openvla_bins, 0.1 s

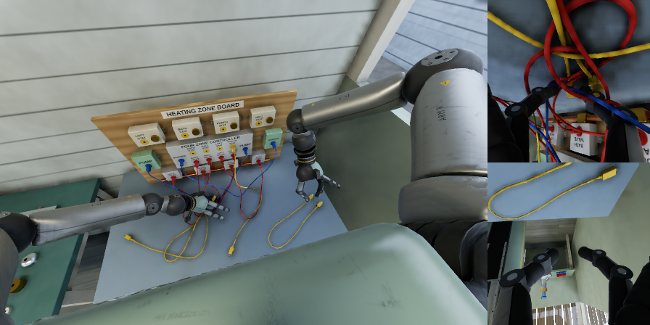R 268 130 637, 27 90 34, 93 -34 15, 25, tips 0 -22 145, 23 102 129, 0 21 147, -23 103 129. L -158 186 798, 40 14 90, -76 -51 42, 25, tips 0 22 145, 23 -102 130, 0 -20 146, -23 -102 129. Base. Camera 775, 0 -60 -80

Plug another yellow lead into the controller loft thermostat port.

128 128 128 128 128 128 51 128 128 128 128 128 128 128 128 128 128 128 128 128 128 128 128 128 128 43 128 126 128 128 128 128 128 131 128 128 128 128 128 128 128
